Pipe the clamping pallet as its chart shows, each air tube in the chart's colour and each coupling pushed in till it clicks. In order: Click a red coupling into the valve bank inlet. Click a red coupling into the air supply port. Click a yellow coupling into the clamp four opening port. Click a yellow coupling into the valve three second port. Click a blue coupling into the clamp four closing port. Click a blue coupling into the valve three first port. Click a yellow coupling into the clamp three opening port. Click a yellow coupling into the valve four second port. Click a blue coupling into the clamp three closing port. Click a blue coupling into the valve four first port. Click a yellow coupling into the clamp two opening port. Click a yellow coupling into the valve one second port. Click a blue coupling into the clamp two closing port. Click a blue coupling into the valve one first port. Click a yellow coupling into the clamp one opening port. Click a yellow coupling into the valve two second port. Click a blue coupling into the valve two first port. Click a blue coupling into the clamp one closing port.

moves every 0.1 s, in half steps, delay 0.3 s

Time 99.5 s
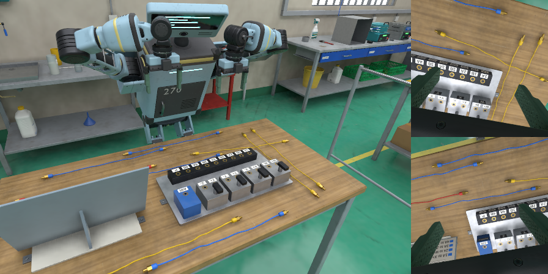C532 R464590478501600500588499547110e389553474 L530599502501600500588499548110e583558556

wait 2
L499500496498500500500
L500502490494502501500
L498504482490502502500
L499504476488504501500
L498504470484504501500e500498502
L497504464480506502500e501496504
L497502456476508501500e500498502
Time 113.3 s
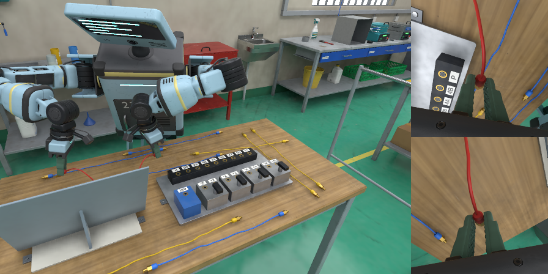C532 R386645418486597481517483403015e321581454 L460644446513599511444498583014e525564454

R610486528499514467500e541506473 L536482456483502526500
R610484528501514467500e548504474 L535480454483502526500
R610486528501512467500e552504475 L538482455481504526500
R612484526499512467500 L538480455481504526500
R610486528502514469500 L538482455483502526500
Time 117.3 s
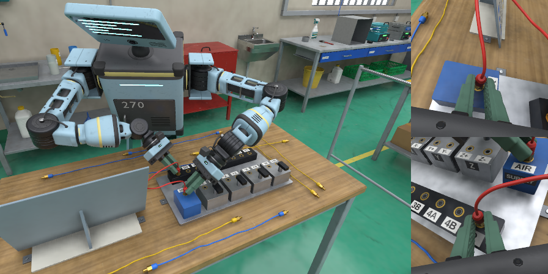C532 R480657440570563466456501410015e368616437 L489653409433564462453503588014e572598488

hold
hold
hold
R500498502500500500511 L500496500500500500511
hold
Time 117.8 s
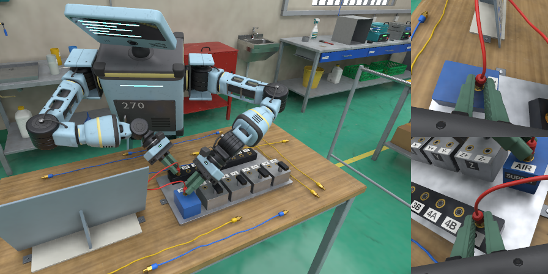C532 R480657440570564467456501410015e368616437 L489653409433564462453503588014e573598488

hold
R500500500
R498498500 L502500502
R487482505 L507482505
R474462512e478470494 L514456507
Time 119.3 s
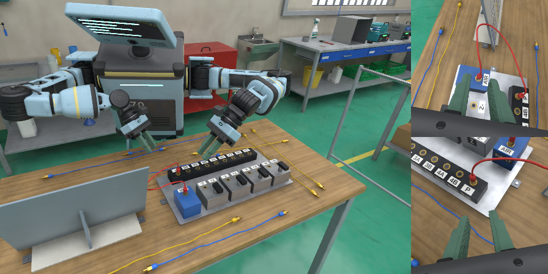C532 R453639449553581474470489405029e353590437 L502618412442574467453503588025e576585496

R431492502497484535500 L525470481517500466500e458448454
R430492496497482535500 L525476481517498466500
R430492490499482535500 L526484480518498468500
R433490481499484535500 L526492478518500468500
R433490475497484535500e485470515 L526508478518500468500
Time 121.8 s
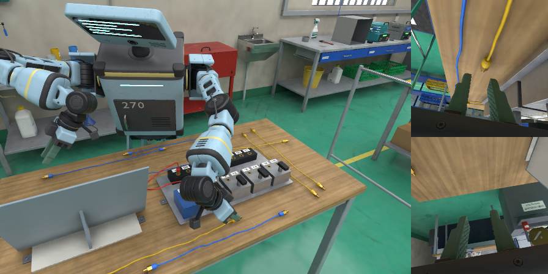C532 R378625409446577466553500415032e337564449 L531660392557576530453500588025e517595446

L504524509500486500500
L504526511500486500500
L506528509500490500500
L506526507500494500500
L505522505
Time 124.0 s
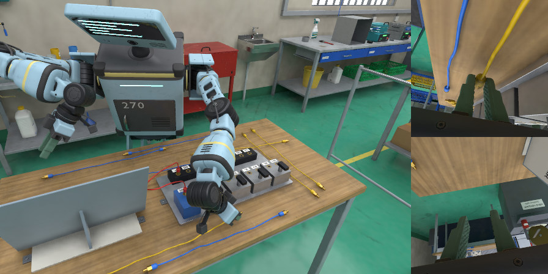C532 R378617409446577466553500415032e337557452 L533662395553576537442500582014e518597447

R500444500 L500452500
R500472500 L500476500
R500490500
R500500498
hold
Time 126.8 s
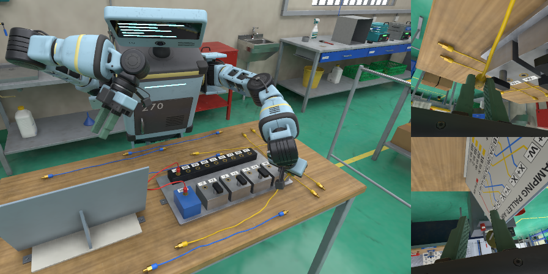C532 R429593398457577452574500433032e377547433 L581642426540577550422500562014e556585474

hold
hold
R520500490 L500500498500502500500
R544502476 L500500498500506500500
R570504463 L499500496500508500500
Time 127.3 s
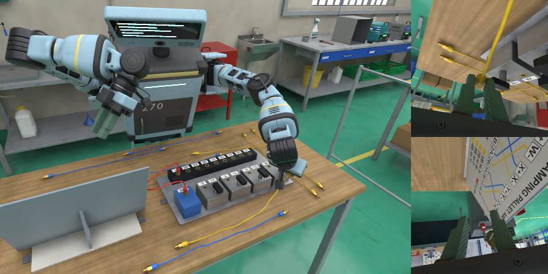C532 R429593398457577452575500433032e377547433 L581642426540577550422500562014e556585474

R588504453 L499500494500510500500
R598502449500502500500 L498500492500510500500
R597502447 L498500492500510500500
R597504447 L498500492500512500500
R596506449 L497500495500512500500
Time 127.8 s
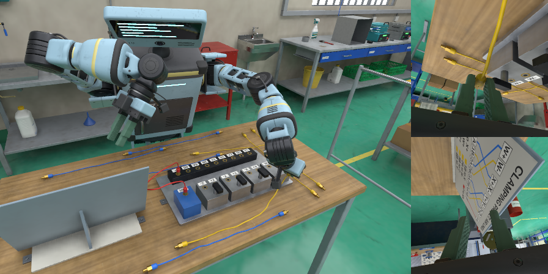C532 R446593389457577453574501433032e391548430 L581642425544576547426500568014e556584474

R588510453 L497498495500510500500
R583516456498500500500 L499498494500510500500
R569540461 L499498494500510500500
R555570470 L499500494500510500500
R534592478 L496500493500510500500
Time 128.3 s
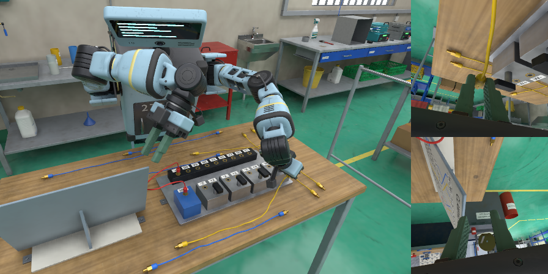C532 R470595375456577454573501432032e421555431 L580642423548576543433500575014e556583475

R516606490 L496500493500512500500
R504610497 L496500493500512500500
R498608498 L497498495500510500500
R500608500 L497498495500510500500
R500608500 L498500492500512502500
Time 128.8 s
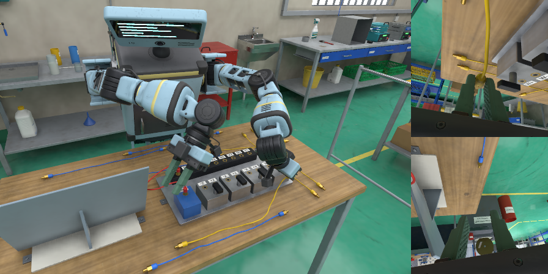C532 R481617369456577453573501432032e438571432 L580642421553576538442500581014e557581475

R500610502500500498500 L498500492500512502500
R500610502 L496500493500512500500
R500594502 L497498495500510500500
R500574500 L497500496500508500500
R500542500 L499500496
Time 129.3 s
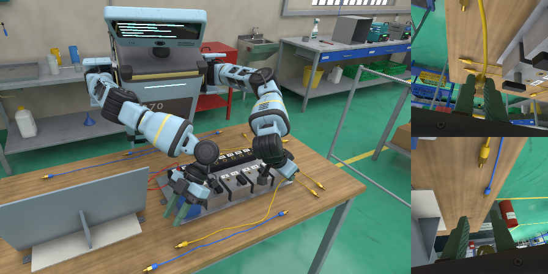C532 R481647369456577453573500432032e438586429 L579642419556577532450500587014e557580476

R500518500 L500500498
hold
hold
hold
hold
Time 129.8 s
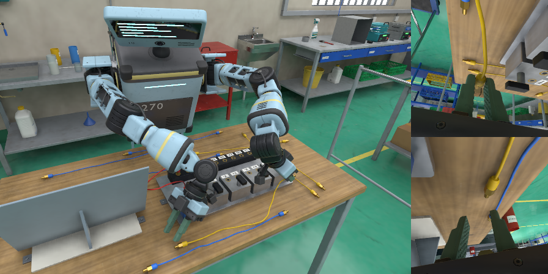C532 R481660369456577453573500432032e440596430 L579642418557577529455500589014e557579476

hold
R500498498
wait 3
R494500499 L495500497 B500501501
R481500498500502500500 L484500491500502500500 B501503504
R464500495500504500500 L472500483500504500500 B502505509
R452500494500506500500e461476478 L462500475500506500500 B503507514
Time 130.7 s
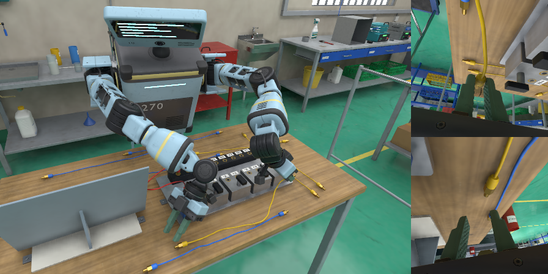C532 R480660369456577453573500432032e440596429 L579642418557577529454500589014e557579476

R441500494500508500500 L453502469500508500500 B504510517
R433500494500508500500 L446500466500508500500 B504511519
R429502492500508502500 L444502467500508500500 B504512520
R427500493500508500500 L442500467500508500500 B504512520
R433498494502508500500 L444500469500508500500 B505511519
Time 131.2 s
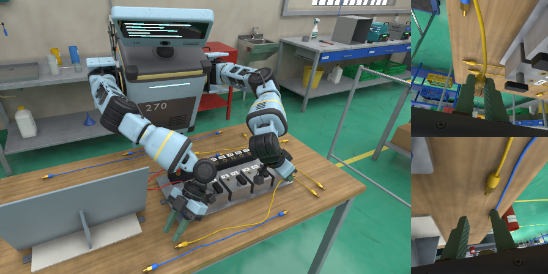C532 R480660369456577453573499431032e438591424 L578642418557577529455500589014e557580476

R439500492502508500500 L451500469500506500500 B504510517
R449500492500506500500 L460500474500506500500 B503508515
R462500496500504500500 L470500484 B502506511
R479498498 L482498492 B501504506
R492500500 L493500495
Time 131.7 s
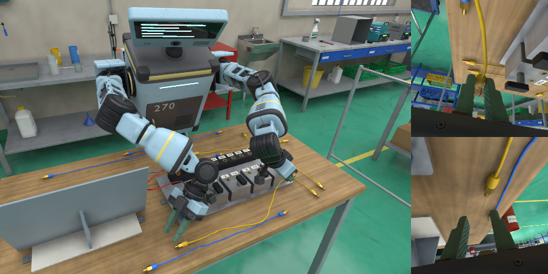C532 R480660369456577453573500432032e438586417 L579642418557577530455500589014e556583477

L500500498500502500500
hold
hold
hold
R523500503500512500500
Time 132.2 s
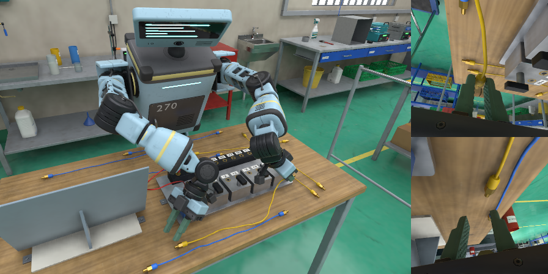C532 R480660369456577453573500432032e438585415 L579642419557577529455500589014e555584478

R546498505500526500497
R559500508500532502500
R555500507498528502500
R532500506498518500500
R511498502
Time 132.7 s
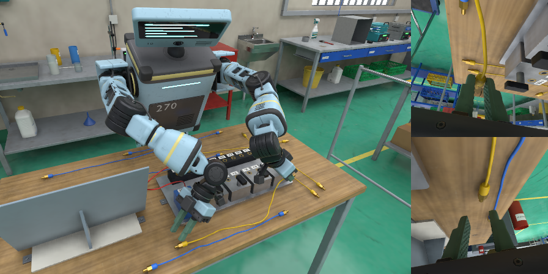C532 R487660370451577459564500423029e445588418 L579642419557577529455500589014e555584478

hold
hold
R500500500
hold
hold
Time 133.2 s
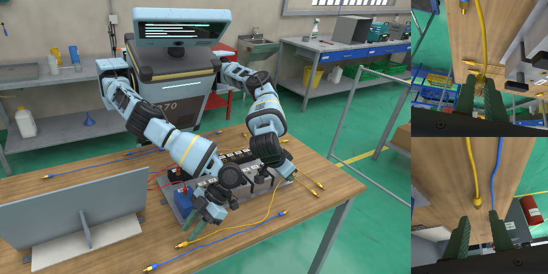C532 R492660371446576464555500417029e457595424 L579642419557577529455500589014e555584478

R491516498
R485532495
R484538493
R489530494
R493524497
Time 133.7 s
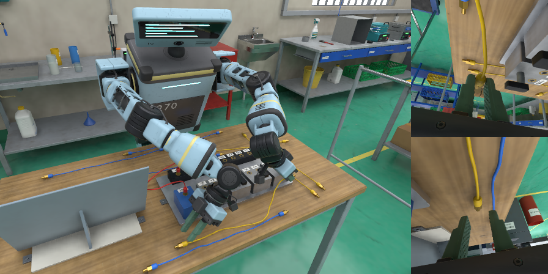C532 R491662371446576464555500417029e456595424 L579642419557577529455500589014e555584478

R495518497
hold
hold
R500500500
R500500500502498500472
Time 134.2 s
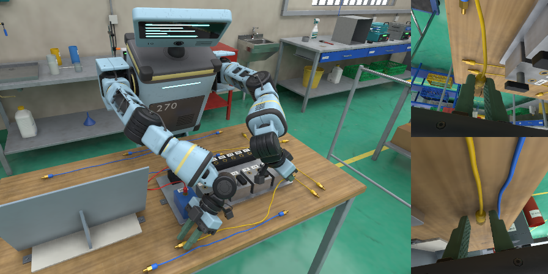C532 R489669370446576464555500417029e455599423 L579642419557577529455500589014e555584478

hold
R500500500500500500500
hold
hold
hold
hold
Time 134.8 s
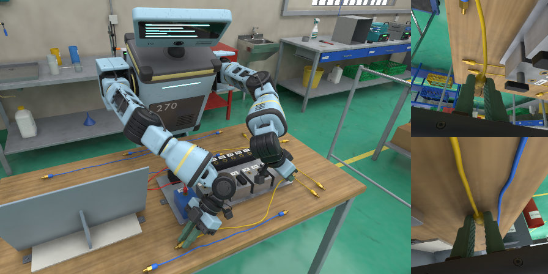C532 R489669369446576464556500417015e455599423 L579642419557577529455500589014e555584478

R500478502499502496500 L498488498497498505500
R502450502500504492500 L498472498492496510500
R502420500499508488500 L496456499487496515500
R502402502499510486500 L489452498481494518500
R503392504499510484500 L483458497480492521500
R506392507500512482500 L479468496482492522500
R510398518500514480500 L476476495482494522500
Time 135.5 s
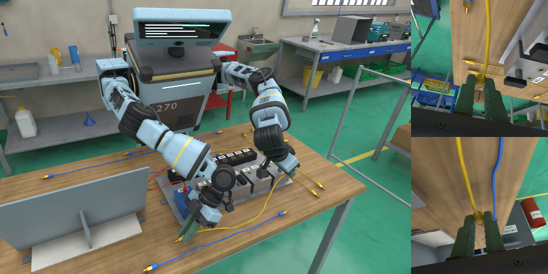C532 R489659370450579465553497415015e451592421 L578637418552582526453502588014e559580480

R517406533499518476500 L472482494482494520500
R527418550500520469500 L470486494482492520500
R531436559499520467500 L468488494482492520500
R532450565499520467500e470458502 L470488494480492523500
R534458566499520467500e470466502 L470490494480494523500
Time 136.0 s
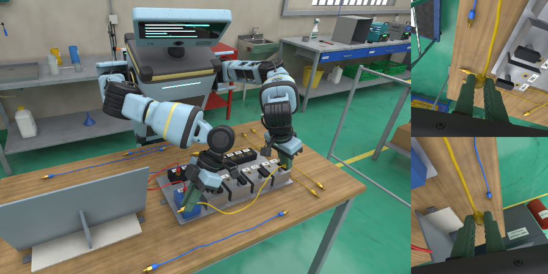C532 R492631374461587470541487410015e442574419 L572628417533593513447507584014e567573486

R535462568499520467500e476474501 L470490494482494522500
R535466568499520467500 L468490492482492520500
R534468564499520467500 L470488492482492520500
R534472562499520467500 L470486494480494521500
R534480562499520467500 L472488494480494523500
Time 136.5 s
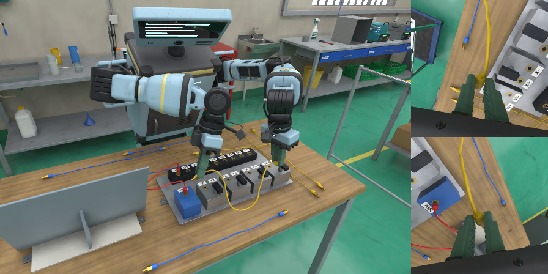C532 R501617391484595473517476404015e434564419 L564625416513599498439510579014e574572492

R533484560499520467500 L472486492482492522500
R532488557499520467500 L470486492482492522500
R530492555499520467500 L470488494480494521500
R530496555499520467500 L472488494480494521500
R530500553499520467500e495490503 L472486494482492522500
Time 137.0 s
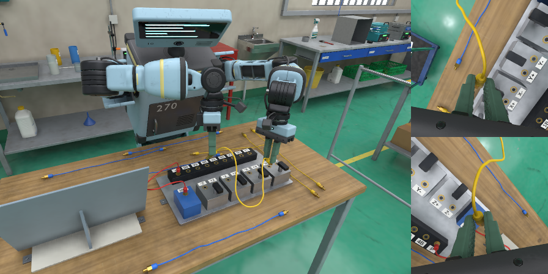C532 R510610408509596472491473404015e429561419 L556622414495598481432511572014e581573498

R529506551499520467500 L470484492482492522500
R527508552499520467500 L470484492482492520500
R527512550499520467500 L472486494482494520500
R527510550499520465500 L472484494480494523500e519510525
R526510548499520467500 L472484494480492523500
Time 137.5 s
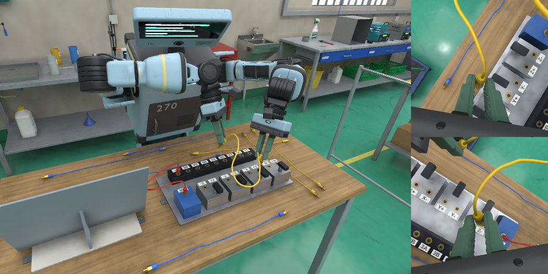C532 R519610423531589467466478409015e427558420 L548618412478590463425509566014e587576504

R527510550499520467500 L470482494480492521500
R527510550497520468500 L470484494482494520500
R524508548497520468500 L472484494482494520500
R520506539499516474500 L476486495485494517500
R514506528500512482500e531502512 L483490497488496513500
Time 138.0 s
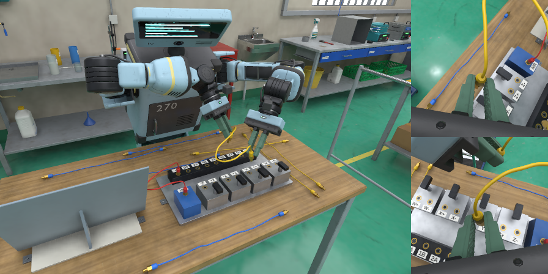C532 R526613436550576458445491417015e433559421 L540614410465576446419505559014e592579509

R507504513500506490500 L489494498
R503500504 L498498498498500502500
hold
hold
hold
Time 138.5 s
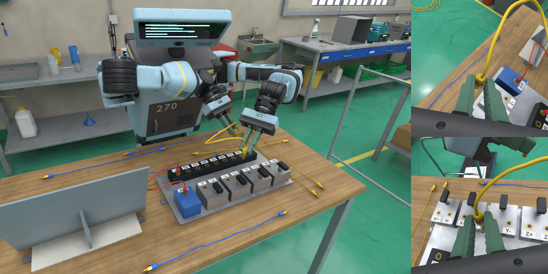C532 R531614445558564450434502425015e442561424 L534611409458564436417500555014e594582512

B493500493
B478500479
B464501464
B456502457
B458502459
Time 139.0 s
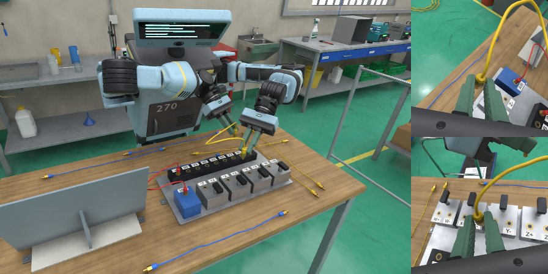C532 R530615445558564450433502426015e441561425 L533611409457564436417500556014e593583512

B469502470
L505504495 B487501487
hold
hold
hold
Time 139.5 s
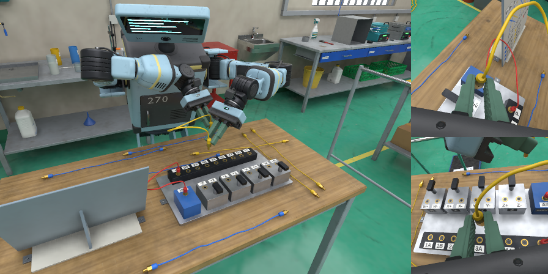C532 R508614456551564442424502435015e418561446 L506610420449564442425501567014e580582512

hold
hold
R500500500
hold
hold
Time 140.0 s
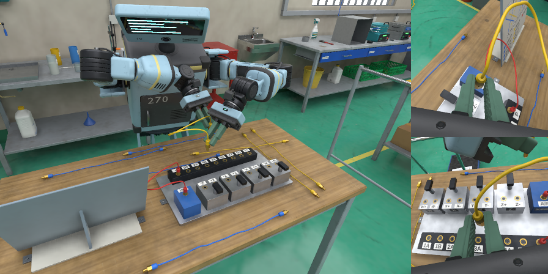C532 R508614455551564442424502435015e418561447 L507610419449564443426500567014e580583512

hold
R500522500 L500522500
R500548500 L500548500
R500578500 L502580498
R500596500e524556487 L502596498
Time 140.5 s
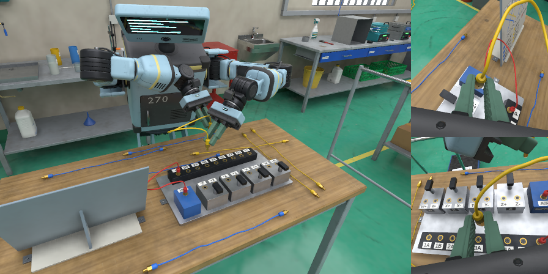C532 R508614455551564442424502436015e418561447 L506610419449564443426500567014e580582512

R500606500e525560491 L500606498e502524500
R498602500e523560491 L500602498e500544498
R498584502e517554492 L500582500
R498560500e511542496 L502562500
R500528500e506518499 L502528500
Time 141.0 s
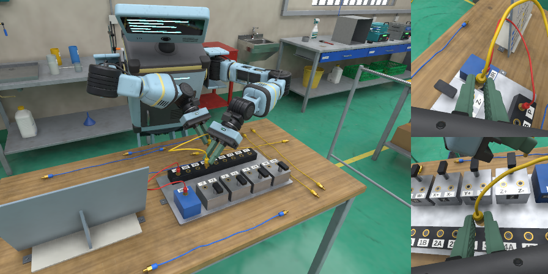C532 R508636455550564442424502436015e423573444 L506632418449564443426500567014e581590511

L498512502
R500500500
hold
R500500500
hold
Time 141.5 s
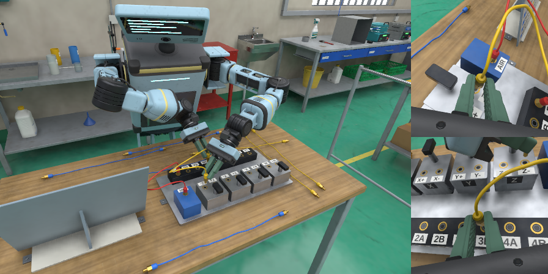C532 R508649455550564442424502436015e426582443 L507645418449564443426500567014e580598511

hold
hold
hold
R500508498500500498500 L501510496
R498516498 L501518494498498502500
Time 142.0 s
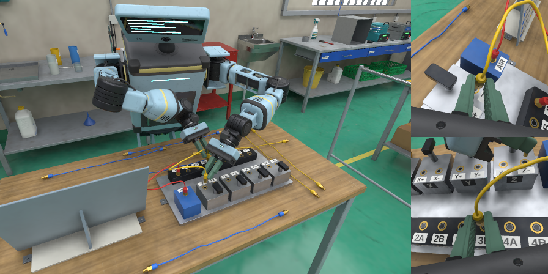C532 R508649455550564442424502436015e426582443 L506645419449564443426500567014e580599511

R498518498 L499520496
R500516498 L500516498
R500514500 L500516500
R500516500 L500516500
R500520500 L500520500
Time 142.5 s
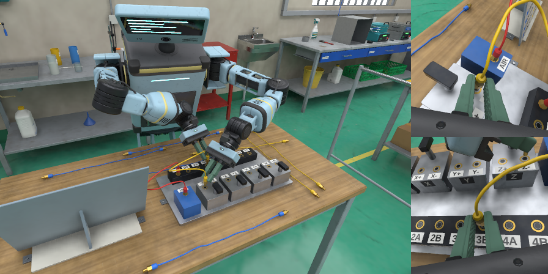C532 R508652455551564442423503436015e426584443 L506648418448563442425500566014e580600511

R500526500502500502500e507510503 L500528498502500498500
R500532500 L500534498
R500534500507498505500 L500536498505500497500
L502536498
L500526498
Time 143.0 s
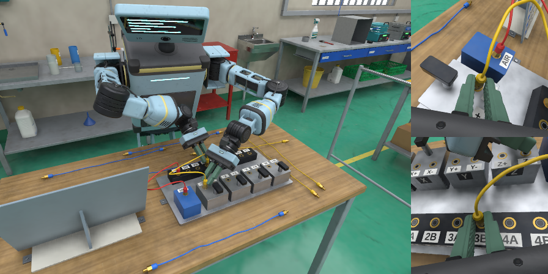C532 R508655455551563441423502436015e427587443 L506652418448563442425500566014e579602511

R500512500505500503500 L502512500504500497500
R500500500502500502500 L502502500504500499500
R500498500 L502498500
L502498500502500498500
L502498500500500498500
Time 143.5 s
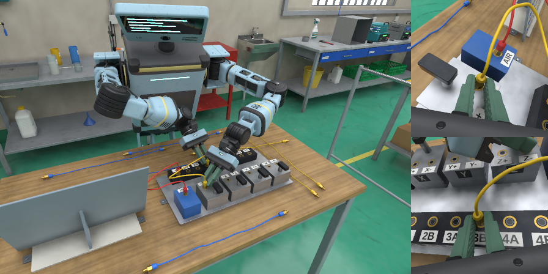C532 R508657454551563441423502436015e427588443 L506653418448563441425501566014e579603511

hold
hold
hold
R500498500500500500511 L502498500500500500511
hold
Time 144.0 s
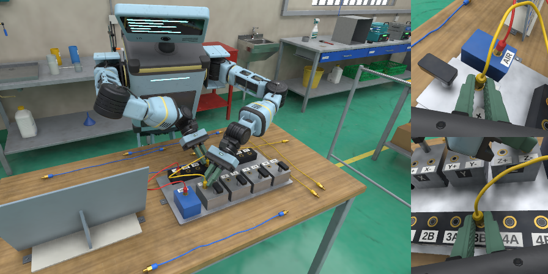C532 R508657454551564442424503436015e427588443 L506653418448563443426500567014e579603510

hold
hold
R498498502
R495480505 L503484505
R490458510e492468500 L508464511
R482432520e486446501 L514440518
